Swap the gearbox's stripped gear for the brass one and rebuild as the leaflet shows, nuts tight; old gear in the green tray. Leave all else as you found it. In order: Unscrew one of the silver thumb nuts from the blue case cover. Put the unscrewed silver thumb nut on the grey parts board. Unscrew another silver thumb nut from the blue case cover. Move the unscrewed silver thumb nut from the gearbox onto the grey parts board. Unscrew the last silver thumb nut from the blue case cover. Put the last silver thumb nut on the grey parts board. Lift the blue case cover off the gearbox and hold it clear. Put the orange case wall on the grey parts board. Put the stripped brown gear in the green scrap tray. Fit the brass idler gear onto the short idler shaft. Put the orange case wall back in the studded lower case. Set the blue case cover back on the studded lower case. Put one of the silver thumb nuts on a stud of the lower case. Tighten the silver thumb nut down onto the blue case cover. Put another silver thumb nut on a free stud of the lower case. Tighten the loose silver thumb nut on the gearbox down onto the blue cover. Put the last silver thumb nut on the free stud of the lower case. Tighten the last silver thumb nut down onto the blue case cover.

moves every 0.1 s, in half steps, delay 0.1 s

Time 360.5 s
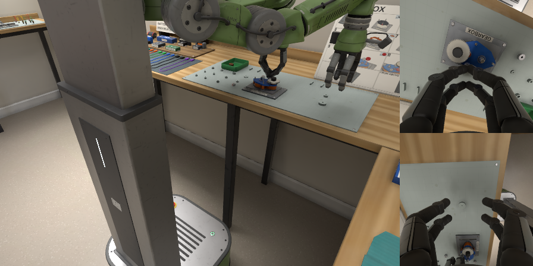C534 R603575432500600500436500423059t518462647i518538646m482538646r482462647e533533406 L565585477500600499417501555000t519508647i518496646m482494646r482505647e489527467

L500500493503572501500
L494486499502520499500
L489484505502458499500i500511495
L486488508500408500500t500490496
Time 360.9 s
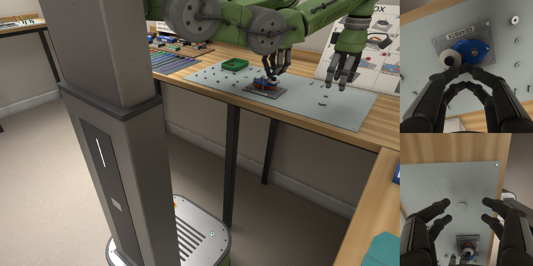C534 R604576432500600500436500423059t518462646i518538646m482538646r482462647e533533406 L566583476500600500442500582000t519507647i518496647m482494646r482505647e489527467

L482496509500386500500e489492505
L481498507500380500500
L480498503500380500500
L479500501500380500500
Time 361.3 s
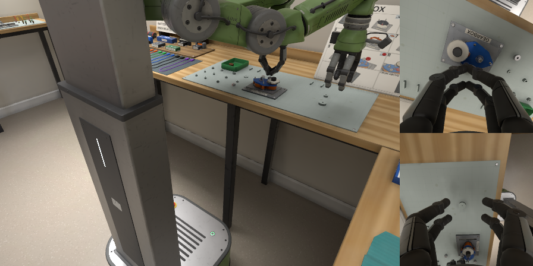C534 R603575432500600500436500423059t518462647i518538646m482538646r482462647e533533406 L562582478500600500401500512000t519506647i518495647m482494646r482505647e485524467

L479500496500380500500t500493497i500507497m500507497r500494497
L481498493500380500500t500495498i500505498m500505498r500495498
L484498489500380500500r500496498e487490494
L486502485500388500500e490498495
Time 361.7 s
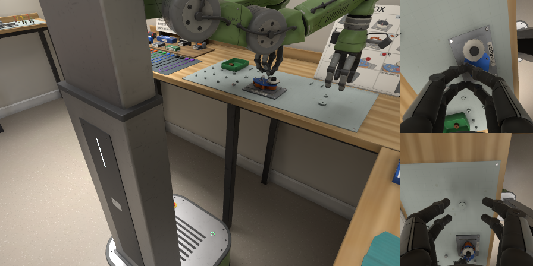C534 R603575432500600500436500423059t518462647i518538646m482538646r482462647e533533406 L559582477500600500428500430000t519507647i518495647m482493647r482506647e482521467

L491516489500430500500i500505498
L496528498500482500500t500496498m500505498
L501522506500546500500
L502518511501594502500t500494497i500506498m500507497r500493497
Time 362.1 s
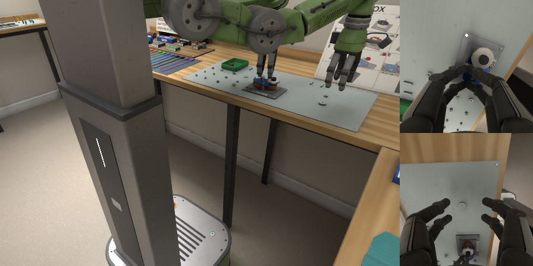C534 R603575432500600500436500423059t518462647i518538646m482538646r482462647e533532406 L558584475501600500458500409000t519507647i518496646m482493647r482506647e481523466

L507516512501616502500t500491496i500510496m500511495r500490495
L509516511501622502500
L511516507502624503500r500490495
L514516503502624503500
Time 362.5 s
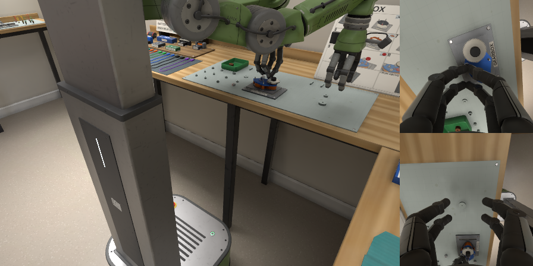C534 R603575432500600500436500423059t518462647i518538646m482538646r482462647e533532406 L561585478502600499405501470000t519507647i518496646m482494646r482505646e484525467

L513516499502624503500t500490496i500511496
L511516495503622501500r500490495
L511516491503622501500
L507514489503614501500
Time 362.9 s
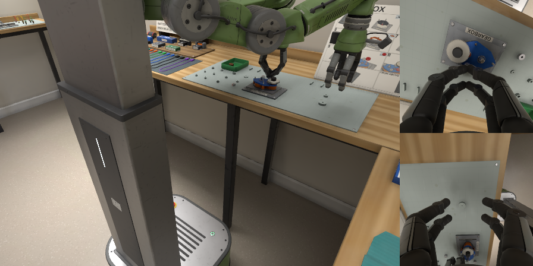C534 R603575432500600500436500423059t518462647i518538646m482538646r482462647e533532406 L565585477501600499417501555000t519507647i518496646m482494646r482505646e489527467

L502500492501574502500
L499486498
L505484504502508499500
L509488506
